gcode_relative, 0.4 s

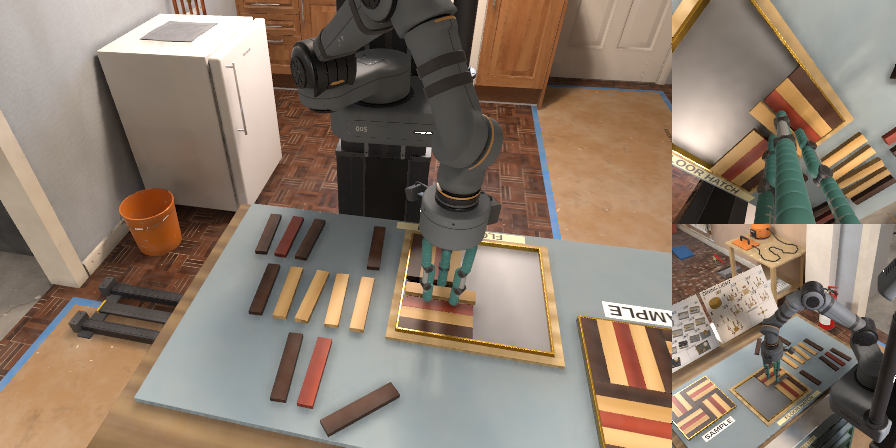R 477 165 44, 0 -1 -100, 100 -3 0, 35. Base. Camera 1062 117 667, -75 -17 -64, -19 98 -4

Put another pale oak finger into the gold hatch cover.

G91 G1 X4.8 Y-5.5 Z-2.9 A0.0 B0.0 C0.0 S25.6
